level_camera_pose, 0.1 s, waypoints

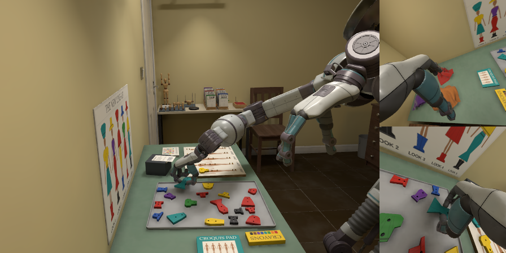R -37 613 1222, -2 100 2, -90 -3 43, 11, tips 24 36 133, 26 80 135, 9 55 82. L 276 243 640, -2 100 -1, 93 3 36, 119, tips 22 14 152, 30 -130 154, 6 -130 154. Base. Camera 645, -1 26 96, 100 2 0
R491653555498600502410497543011t500500500i500500500m500500500 L569561410498600499593503536119t500500500i500500500m500500500 B500500500

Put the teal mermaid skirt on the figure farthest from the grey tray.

R499648583497600501400497503000t500504499i501496499m500501498
